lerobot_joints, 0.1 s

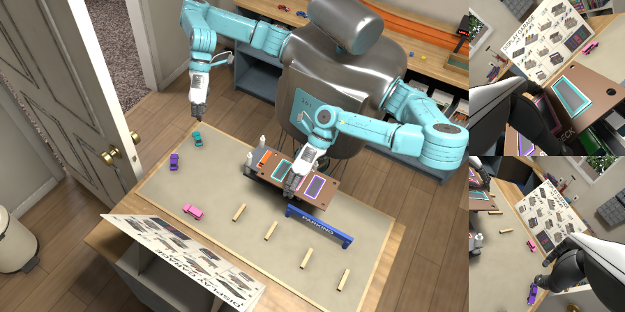R joints 126 67 -93 119 93 -71 29, 472 -249 1111, 0 0 -100, 90 43 0, 10, tips 15 29 124, 15 65 125, 7 43 74. L joints 129 30 -110 133 70 -81 110, 428 96 1012, 0 1 -100, -100 -9 0, 96, tips 16 16 120, 21 -113 120, 5 -109 123. Torso joints 268. Base. Camera 1009 279 1910, -48 -35 -81, -62 79 2
{"right_j1.pos": 126.4, "right_j2.pos": 67.3, "right_j3.pos": -93.4, "right_j4.pos": 118.8, "right_j5.pos": 92.7, "right_j6.pos": -71.1, "right_j7.pos": 28.7, "right_grip.pos": 11, "right_thumb_x.pos": 15.1, "right_thumb_y.pos": 28.6, "right_thumb_z.pos": 124.3, "right_index_x.pos": 15.0, "right_index_y.pos": 64.7, "right_index_z.pos": 125.4, "right_middle_x.pos": 6.5, "right_middle_y.pos": 43.3, "right_middle_z.pos": 73.9, "left_j1.pos": 128.6, "left_j2.pos": 29.6, "left_j3.pos": -109.8, "left_j4.pos": 132.6, "left_j5.pos": 69.9, "left_j6.pos": -80.9, "left_j7.pos": 110.5, "left_grip.pos": 100, "left_thumb_x.pos": 15.5, "left_thumb_y.pos": 16.0, "left_thumb_z.pos": 120.4, "left_index_x.pos": 20.8, "left_index_y.pos": -112.9, "left_index_z.pos": 120.4, "left_middle_x.pos": 4.5, "left_middle_y.pos": -108.7, "left_middle_z.pos": 123.4, "t1.pos": 268.3, "forward.pos": 0.0, "left.pos": 0.0, "turn_left.pos": 0.0}

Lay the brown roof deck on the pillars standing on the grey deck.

{"right_j1.pos": 126.4, "right_j2.pos": 67.4, "right_j3.pos": -93.3, "right_j4.pos": 118.9, "right_j5.pos": 92.7, "right_j6.pos": -71.1, "right_j7.pos": 28.7, "right_grip.pos": 11, "right_thumb_x.pos": 15.0, "right_thumb_y.pos": 28.7, "right_thumb_z.pos": 124.0, "right_index_x.pos": 15.6, "right_index_y.pos": 64.3, "right_index_z.pos": 125.4, "right_middle_x.pos": 6.4, "right_middle_y.pos": 43.5, "right_middle_z.pos": 73.5, "left_j1.pos": 128.3, "left_j2.pos": 19.3, "left_j3.pos": -106.0, "left_j4.pos": 131.9, "left_j5.pos": 73.5, "left_j6.pos": -84.4, "left_j7.pos": 119.0, "left_grip.pos": 100, "left_thumb_x.pos": 14.9, "left_thumb_y.pos": 10.0, "left_thumb_z.pos": 121.8, "left_index_x.pos": 19.8, "left_index_y.pos": -101.8, "left_index_z.pos": 124.3, "left_middle_x.pos": 5.0, "left_middle_y.pos": -106.1, "left_middle_z.pos": 123.9, "t1.pos": 268.5, "forward.pos": 0.0, "left.pos": -0.1, "turn_left.pos": 0.0}
